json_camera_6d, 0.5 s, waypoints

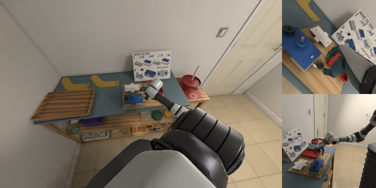R 48 -8 841, 0 64 77, -39 -71 59, 44, tips 15 17 124, 24 77 126, 6 77 125, -10 41 65, -21 39 60. Base. Head -41 50. Camera 1539, 0 -64 -77
{"arm": {"position": [0.048, -0.008, 0.841], "rotation": [-0.921, 0.302, -0.247, -0.390, -0.708, 0.589], "gripper": 0.044, "thumb": [0.015, 0.017, 0.124], "index": [0.024, 0.077, 0.126], "middle": [0.006, 0.077, 0.125], "ring": [-0.010, 0.041, 0.065], "little": [-0.021, 0.039, 0.060]}, "base": [0.000, 0.000, 0.000], "head": [-0.711, 0.868]}

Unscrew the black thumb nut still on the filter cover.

{"arm": {"position": [-0.042, -0.022, 0.793], "rotation": [-0.984, -0.132, 0.117, 0.177, -0.755, 0.632], "gripper": 0.044, "thumb": [0.015, 0.017, 0.124], "index": [0.024, 0.077, 0.126], "middle": [0.006, 0.077, 0.125], "ring": [-0.010, 0.041, 0.065], "little": [-0.021, 0.039, 0.060]}, "base": [0.000, 0.000, 0.000], "head": [-0.710, 0.868]}
